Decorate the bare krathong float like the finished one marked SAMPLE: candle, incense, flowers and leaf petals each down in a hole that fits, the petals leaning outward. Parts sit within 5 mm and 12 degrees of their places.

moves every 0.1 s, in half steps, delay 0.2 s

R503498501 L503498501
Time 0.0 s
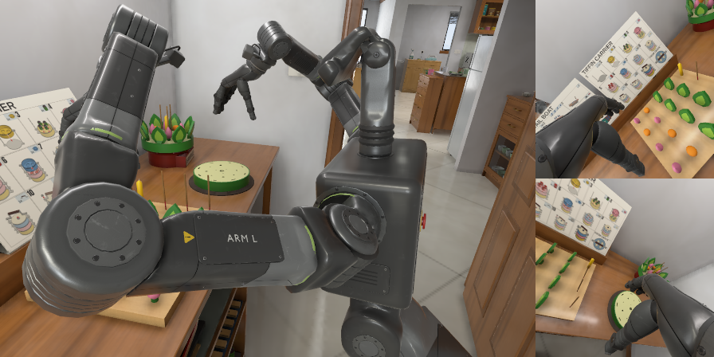C524 R478553484500600500410500544096t515488623i521606624m504606625r487607622l472604602e554534524 L431554389500600500590500456096t515512623i521394624m504394625r487393622l472396602e463545311

hold
Li501500500r500511501l500502501
Li502500500m501500500r500542494l502524507
Li502500500m502500500r502563467l506554496
Lr503550448l507560468
Ll505537455
Ll501510465
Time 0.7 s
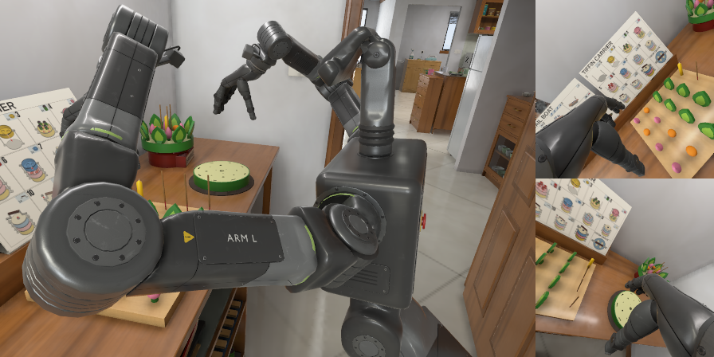C524 R478553484500600500410500544096t515488623i521606624m504606625r487607622l472604602e554534524 L431554389500600500590500456096t515512623i523395624m505394625r488451602l476439605e463545311

Ll500500486
Li501502501r500499495l500499494
R522506512500502500500 Lt500494501i500509501m500506500
R553516530500504500500 Lt500489501i500514501m500512500
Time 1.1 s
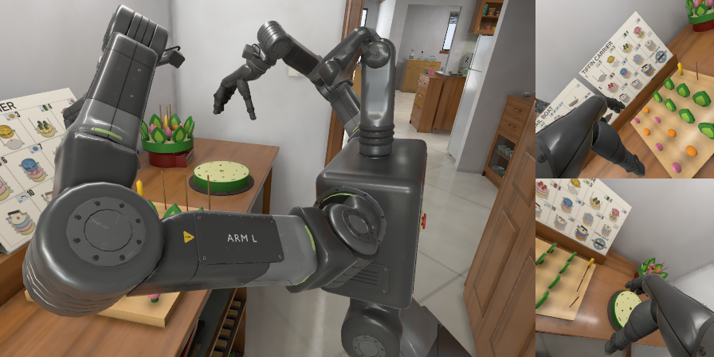C524 R478553484500600500410500544096t515488623i521606624m504606625r487607622l472604602e554534524 L431554389500600500590500456096t515512623i523395624m506394625r490460569l479461562e463545311

R583528546500508500500 Lt500488501i500512500m500512500
R597534556500514500500 Lt500487500i500510500m500512500
R604536559500518500500 Lt500488500i500511500m500512500
R601534558500518500500 Lt500487500i500511500m500512500
